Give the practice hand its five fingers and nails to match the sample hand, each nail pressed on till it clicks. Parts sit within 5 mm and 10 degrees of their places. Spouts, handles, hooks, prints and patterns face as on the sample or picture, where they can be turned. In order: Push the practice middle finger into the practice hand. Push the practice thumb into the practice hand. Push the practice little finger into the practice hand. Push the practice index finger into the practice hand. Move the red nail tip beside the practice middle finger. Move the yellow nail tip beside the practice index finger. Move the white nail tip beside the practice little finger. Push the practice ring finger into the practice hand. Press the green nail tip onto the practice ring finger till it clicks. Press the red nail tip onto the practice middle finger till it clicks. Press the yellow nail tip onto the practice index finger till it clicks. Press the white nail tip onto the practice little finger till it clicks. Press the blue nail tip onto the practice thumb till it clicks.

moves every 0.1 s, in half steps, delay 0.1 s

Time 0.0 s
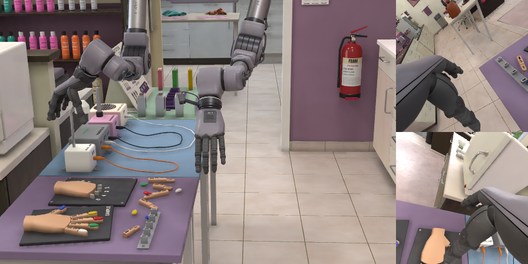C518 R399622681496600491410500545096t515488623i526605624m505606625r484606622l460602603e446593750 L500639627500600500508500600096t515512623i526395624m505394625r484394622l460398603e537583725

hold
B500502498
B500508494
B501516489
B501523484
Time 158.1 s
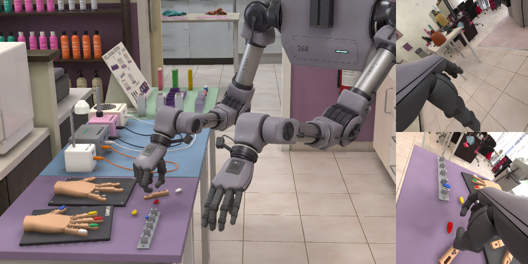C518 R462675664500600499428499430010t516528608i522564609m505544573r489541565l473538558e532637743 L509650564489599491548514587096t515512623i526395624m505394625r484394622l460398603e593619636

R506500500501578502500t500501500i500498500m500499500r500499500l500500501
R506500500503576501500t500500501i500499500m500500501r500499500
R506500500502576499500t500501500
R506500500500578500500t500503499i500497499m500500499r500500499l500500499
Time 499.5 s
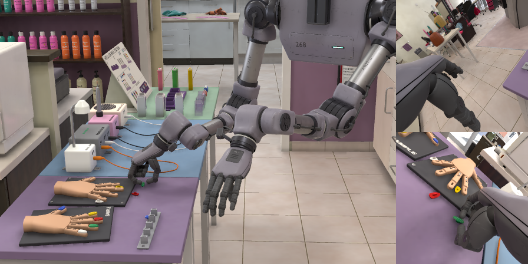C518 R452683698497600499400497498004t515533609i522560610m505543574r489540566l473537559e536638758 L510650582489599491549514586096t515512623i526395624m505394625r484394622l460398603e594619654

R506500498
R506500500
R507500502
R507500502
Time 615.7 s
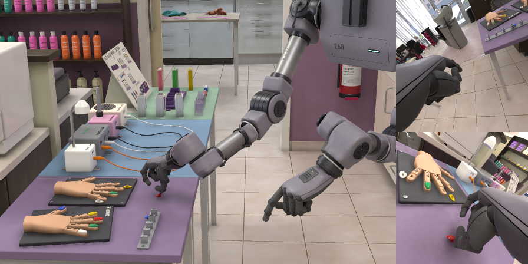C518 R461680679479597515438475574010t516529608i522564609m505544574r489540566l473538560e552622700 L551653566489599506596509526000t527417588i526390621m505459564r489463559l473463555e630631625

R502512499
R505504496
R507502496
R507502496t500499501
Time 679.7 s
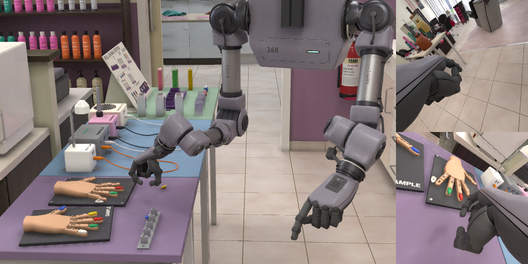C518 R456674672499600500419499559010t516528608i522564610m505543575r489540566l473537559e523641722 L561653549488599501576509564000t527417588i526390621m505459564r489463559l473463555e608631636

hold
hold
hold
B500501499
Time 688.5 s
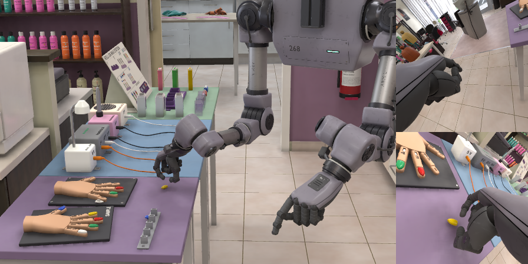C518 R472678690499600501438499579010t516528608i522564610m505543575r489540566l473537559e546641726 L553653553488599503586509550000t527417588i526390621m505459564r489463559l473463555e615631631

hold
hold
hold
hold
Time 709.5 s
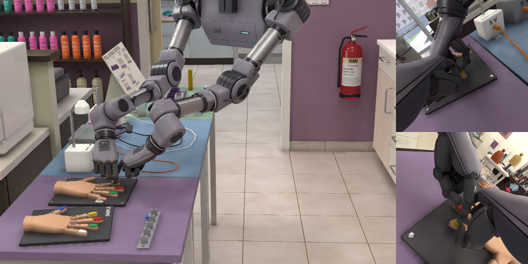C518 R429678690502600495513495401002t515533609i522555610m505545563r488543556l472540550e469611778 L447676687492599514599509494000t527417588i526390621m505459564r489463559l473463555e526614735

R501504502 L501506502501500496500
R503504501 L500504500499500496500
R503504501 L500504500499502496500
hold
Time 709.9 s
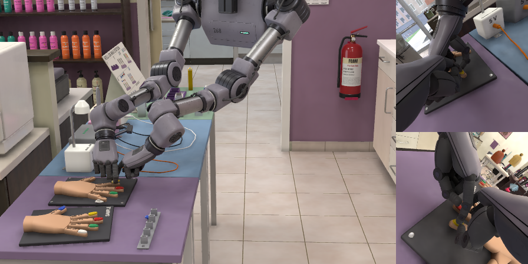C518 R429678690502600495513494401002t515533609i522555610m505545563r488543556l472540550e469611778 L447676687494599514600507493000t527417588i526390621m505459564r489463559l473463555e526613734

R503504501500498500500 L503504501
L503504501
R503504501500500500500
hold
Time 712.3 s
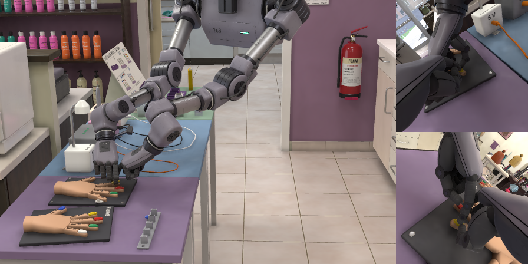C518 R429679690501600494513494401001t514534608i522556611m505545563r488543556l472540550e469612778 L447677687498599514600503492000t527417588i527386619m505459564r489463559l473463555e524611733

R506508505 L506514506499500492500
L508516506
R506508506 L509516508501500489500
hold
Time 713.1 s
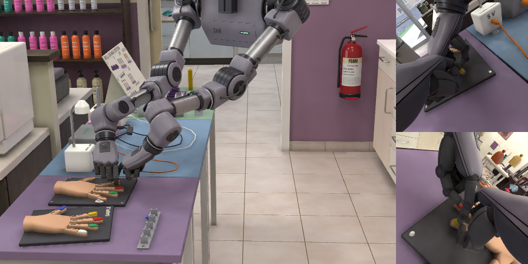C518 R429679690501600494513494401001t514534608i522556610m505545563r488543556l472540550e469612778 L448677686500599514600501492000t527417588i527384619m505459564r489463559l473463555e524610733

Ri499487492
hold
Rt505513495
L509518508499500490500
R508510506 L509520508498500488500
L509520510500500487500
L511522509500500487500
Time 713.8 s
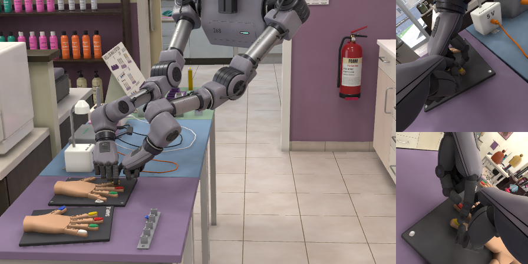C518 R429680690501600494513494401001t515534608i522556610m505545563r488543556l472540550e469612778 L448677686501599514600500492000t527417588i527384618m505459564r489463559l473463555e524610733

R508512506 L511522509500500485500
L511524509
Rt504512495
hold
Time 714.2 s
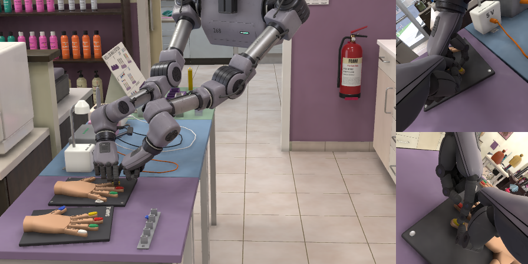C518 R429680690501600494513494401001t515534608i522556610m505545563r488543556l472540550e469612778 L448677686502599514600499491000t527417588i527383618m505459564r489463559l473463555e523609732

hold
R506508505 L507514510499498496500
R503504503 L503508510499496504500
R501502502500500500500 L498500507501496510500
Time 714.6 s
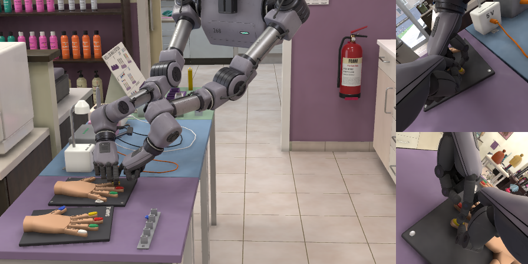C518 R429680690502600494513494401001t515534608i522556610m505545563r488543556l472540550e469611778 L448678687498599514600503492000t527417588i527385619m505459564r489463559l473463555e525612734

R498500501 L495492504502498512500
L501486502
L507484502
Rt504511495i499488492 L505488503500500500500
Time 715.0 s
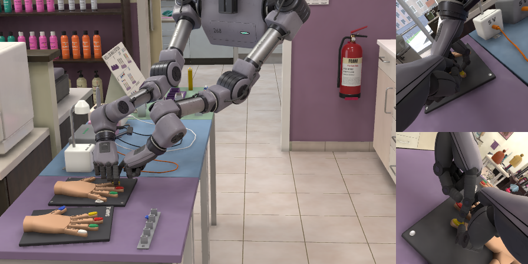C518 R429680690502600494514494401001t515534609i522556611m505545563r488543556l472540550e469611778 L448675688492599515599509493000t527417588i526390621m505459564r489463559l473463555e527615736

hold
Ri499489493
Rt504510496
Rt503508497i499491495
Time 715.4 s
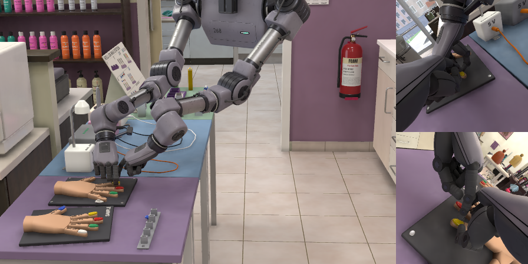C518 R429680690501600494513494401001t515534609i522556611m505545563r488543556l472540550e469611778 L448674688492599515599509493000t527417588i526390621m505459564r489463559l473463555e527615736

Rt501503499i500497498
Rt499500500i500501500
Rt500499500
Ri500501500
Rt500498500i500502500
Rt500496500i501504500
Rt500492501i501507500m500499503r500499503l500499502
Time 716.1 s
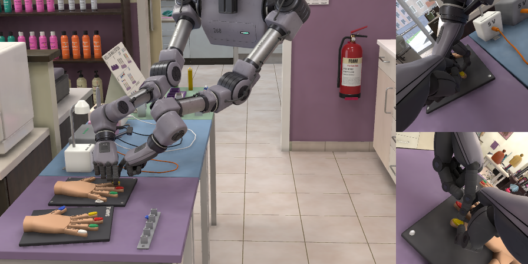C518 R429680690501600494513494401005t516532609i522559610m505545563r488543556l472540550e469611778 L448674688492599515599509493000t527417588i526390621m505459564r489463559l473463555e527615736

Rt500494500m500500506r500499505l501498505
Rt500499500m500500506r500499506l501498506
Rt500502499i500501499m500500506r500499506l500498505
Rm500499505r500499505l500499504
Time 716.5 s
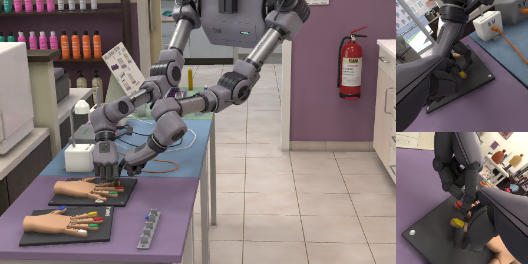C518 R429680690501600494513494401011t516527609i522564610m505544570r489541562l473538557e469611778 L448674688492599515599509493000t527417588i526390621m505459564r489463559l473463555e527615736

hold
Rt500501500m500500502r500499502
hold
Rm500500501l500500501 L504498499
R500492500 L514486498500498500500
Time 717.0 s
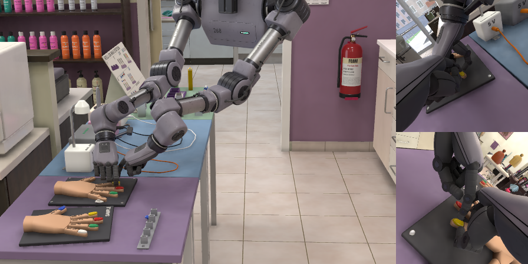C518 R429680690501600494513494401010t516529608i522564609m505544574r489540566l473537559e469611778 L448674688492599515599509493000t527417588i526390621m505459564r489463559l473463555e528615736

R500484500 L525474494
R496478499503500501500 L536466488500494500500
R489474497504500501500 L548462479499490498500
R484472497504500501500 L561464466497482499500
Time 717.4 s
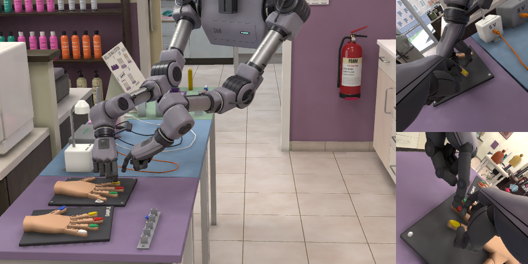C518 R428675690501600496514496401010t516529608i522564609m505543574r489540566l473537560e469611777 L456667685492599514600509498000t527417588i526390621m505459564r489463559l473463555e533621739

R482476497505500503500 L568468457497474499500
R489486499504500501500 L571474454497472499500
L569474453498472501500
L570474450498470501500
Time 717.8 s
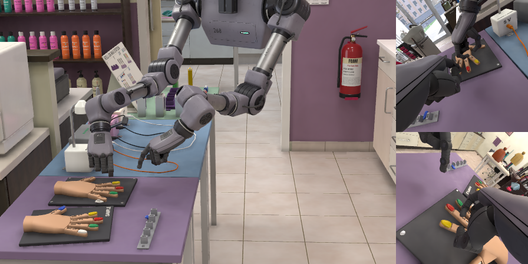C518 R425672690501600498513498401010t516529608i522564609m505543574r489540566l473537560e467608776 L471661675489599510598509518000t527417588i526390621m505459564r489463559l473463555e543627739

L568474451497470499500
L565474454497472499500
L559476456497474499500
L546482466497480499500
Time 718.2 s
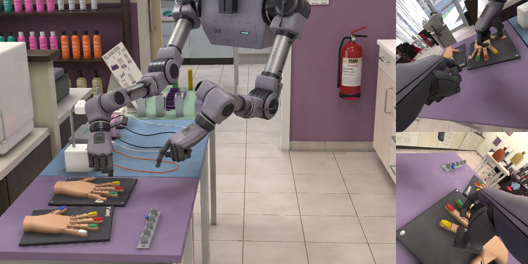C518 R425672689501600498513498401010t516529608i522564609m505543574r489540566l473537560e467608776 L485655664488599505592509539000t527417588i526390621m505459564r489463559l473463555e553630736

L531488478499486498500
L513494489
L503498497500498500500
hold
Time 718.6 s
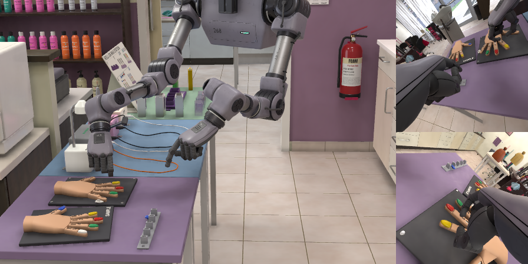C518 R425672689501600498513498401010t516529608i522564609m505543574r489540566l473537560e467608776 L490653661488599504589509545000t527417588i526390621m505459564r489463559l473463555e556631735

hold
hold
hold
R500492500t500496500i501504500
R501486502t500495500
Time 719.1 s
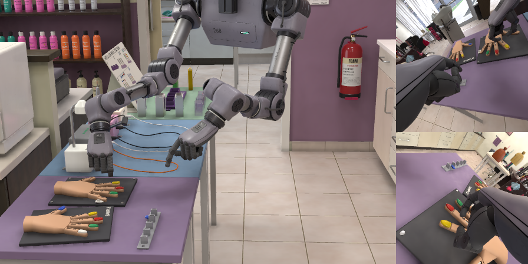C518 R425671690501600498513498401011t516528608i523565609m505543574r489540566l473537560e467609776 L490653661488599504589509545000t527417588i526390621m505459564r489463559l473463555e556631735

hold
Ri500502500
hold
hold
hold
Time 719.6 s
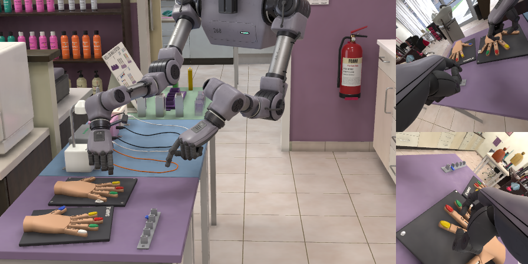C518 R425670690501600498513498401017t516524608i523569609m505543574r489540566l473537560e468609776 L490653661488599504589509545000t527417588i526390621m505459564r489463559l473463555e556631735

B504503503
B511507509
R500498494 B520513516
B527518522
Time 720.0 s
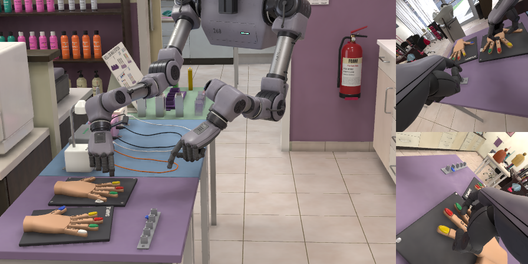C518 R428670682501600499516498401017t516524608i523569609m505543574r489540566l473537560e468609769 L493653655488599504588509547000t527417588i526390621m505459564r489463559l473463555e557631730

B535523528
B540527533
B545531537
L501500497 B549534540
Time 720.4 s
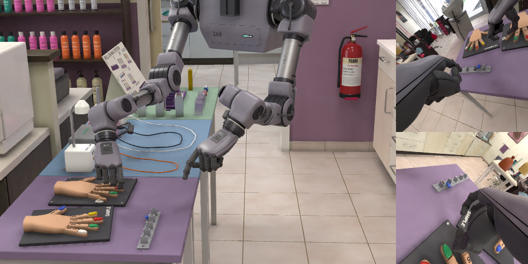C518 R439670650501600499526499403017t516524608i523569609m505543574r489540566l473537560e471609741 L507653630488599503583509555000t527417588i526390621m505459564r489463559l473463555e564631711

B552536543
B554538545
B556539546
B555539545
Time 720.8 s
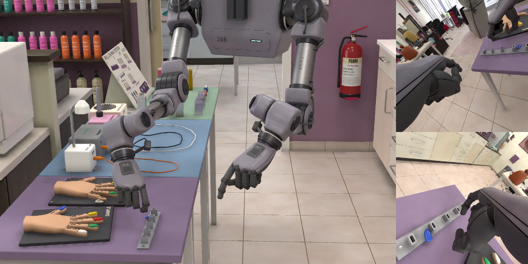C518 R461670608501600499539498408017t516524608i523569609m505543574r489540566l473537560e480609703 L531653598487599501575509566000t527417588i526390621m505459564r489463559l473463555e576631686

B554538545
B551535542
B548533540
B544531537
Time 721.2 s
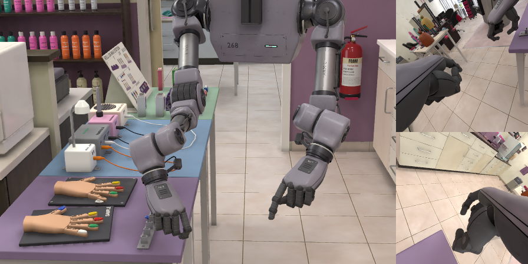C518 R487670572501600499550499414017t516524608i523569609m505543574r489540566l473537560e493609668 L557653570487599499565509575000t527417588i526390621m505459564r489463559l473463555e591631664

B540527533
B532522526
B526518521
B518512515
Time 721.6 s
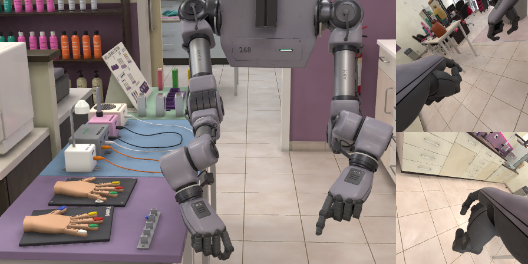C518 R506670549501600499557499418017t516524608i523569609m505543574r489540566l473537560e504609646 L577653554487599498559509581000t527417588i526390621m505459564r489463559l473463555e602631650

B510506509
hold
hold
hold
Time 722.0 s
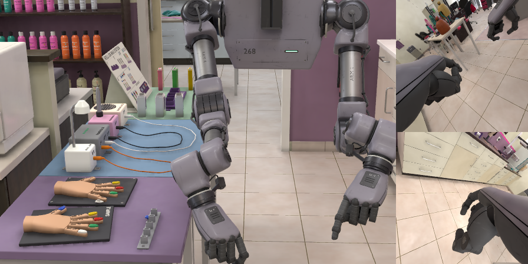C518 R510670546501600499559499419017t516524608i523569609m505543574r489540566l473537560e506609643 L580653552487599498557509582000t527417588i526390621m505459564r489463559l473463555e604631648

hold
hold
hold
hold
R488500514502498499500
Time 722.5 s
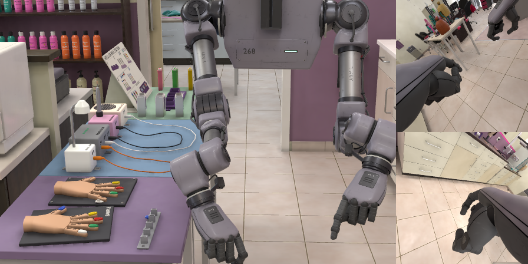C518 R510670546501600499559498419017t516524608i523569609m505543574r489540566l473537560e506609643 L580653552488599498557509582000t527417588i526390621m505459564r489463559l473463555e604631648

R473500534503496497500
R453502557507494496500
R440502574508492493500
R430500583510490493500
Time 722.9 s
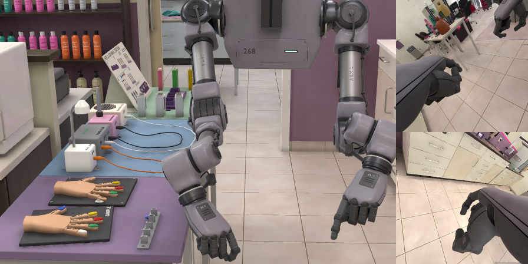C518 R503670555503600502561500421017t516524608i523569609m505543574r489540566l473537560e502618651 L580653552488599498557509582000t527417588i526390621m505459564r489463559l473463555e604631648

R426502591510490493500
R424502591510490493500
R424502591512490492500
R424500591512490492500
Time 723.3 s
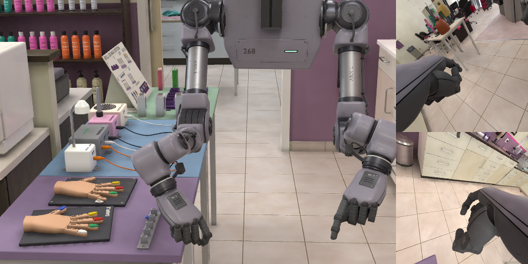C518 R487670575508599509567501426017t516524608i523569609m505543574r489540566l473537560e489627664 L580653552488599498557509582000t527417588i526390621m505459564r489463559l473463555e604631648

R424500591512490492500
R423502594515488493500
R423502594515488493500
R422500592513490494500
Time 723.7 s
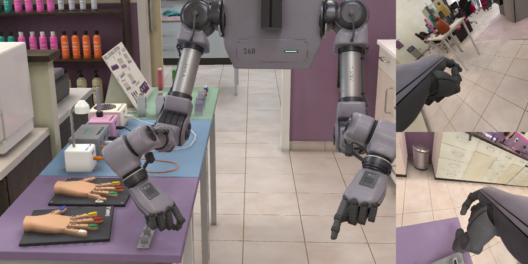C518 R471670596512597519573504432017t516524608i523569609m505543574r489540566l473537560e472630677 L580653552487599498557509582000t527417588i526390621m505459564r489463559l473463555e604631648

R423502594513490494500
R423502594513490494500
R424500591513490494500
R424500591513490494500
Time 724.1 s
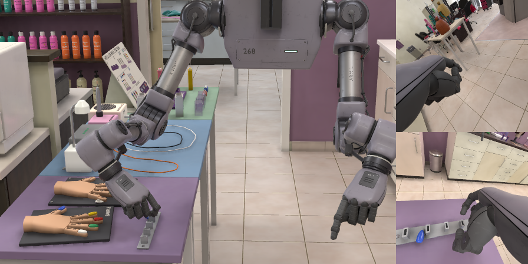C518 R455670616514595528578507438017t516524608i523569609m505543574r489540566l473537560e454625692 L580653552487599498557509582000t527417588i526390621m505459564r489463559l473463555e604631648

R423502594513490494500
R424502591513490494500
R424500591513490496500
R427500588511490496500
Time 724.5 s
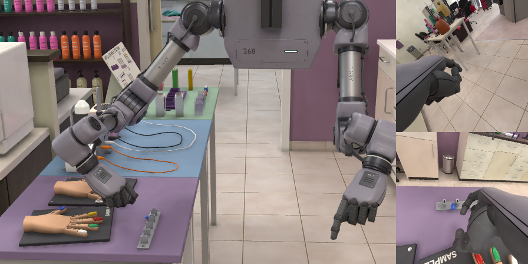C518 R438670637516591538583509445017t516524608i523569609m505543574r489540566l473537560e440616704 L580653552487599498557509582000t527417588i526390621m505459564r489463559l473463555e604631648

R427504588511490496500
R440514576511492496500
R455524556510492497500
R473532534
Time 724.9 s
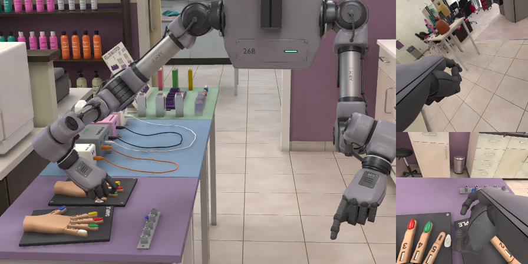C518 R424672655515587546587510452017t516524608i523569609m505543574r489540566l473537560e434611709 L580653552487599498557509582000t527417588i526390621m505459564r489463559l473463555e604631648

R492534513
R499524504
hold
hold
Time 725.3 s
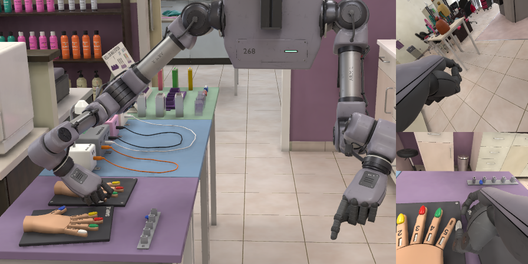C518 R422678659515587548588511453017t516524608i523569609m505543574r489540566l473537560e436613707 L580653552488599498557509582000t527417588i526390621m505459564r489463559l473463555e604631648

hold
R502508499501490502500
R506516500501480502500
R506520500500484500500
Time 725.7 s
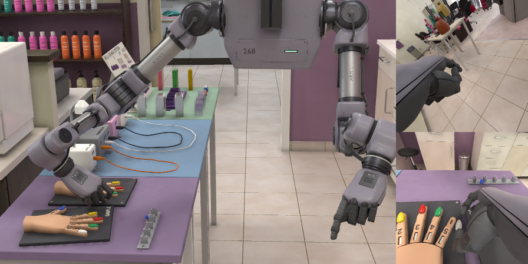C518 R421679659512587548590511458017t516524608i523569609m505543574r489540566l473537560e438615705 L580653552488599498557509582000t527417588i526390621m505459564r489463559l473463555e604631648

R504520501500492500500
R500512500
hold
hold
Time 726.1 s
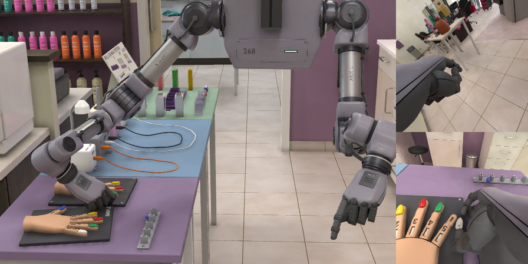C518 R422682659509587549592511463017t516524608i523569609m505543574r489540566l473537560e440616703 L580653552488599498557509582000t527417588i526390621m505459564r489463559l473463555e604631648

hold
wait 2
R499500503
hold
hold
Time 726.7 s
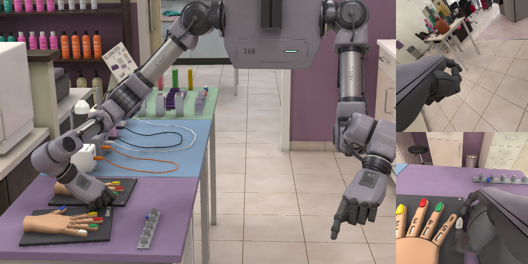C518 R422682659509587549592512463017t516524608i523569609m505543574r489540566l473537560e440616703 L580653552488599498557509582000t527417588i526390621m505459564r489463559l473463555e604631648

hold
Rt500502500i500499500
Rt500505500i500495500
hold
Ri500495500
Ri500495500
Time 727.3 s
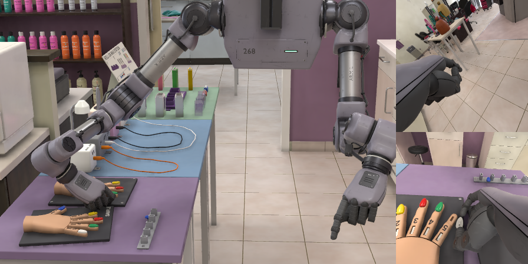C518 R422682659509587549592512463010t516528608i522565609m505543574r489540566l473537560e440616703 L580653552488599498557509582000t527417588i526390621m505459564r489463559l473463555e604631648

Rt500501500i500495500
Rt500498499i500499499
Rt500502498i500498498m500500497r500501498l500500498
Rr500500497l500500497
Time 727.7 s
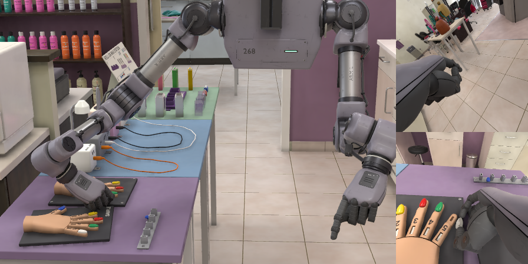C518 R422682659509587549592512463010t516527608i522562609m505543574r489540566l473537560e440616703 L580653552488599498557509582000t527417588i526390621m505459564r489463559l473463555e604631648

Rt501505499i500496499m500500497r500500497
Rm500500497r500500497l500500497
Rm500500497r500500497
Rm500500497r500500497l500500498
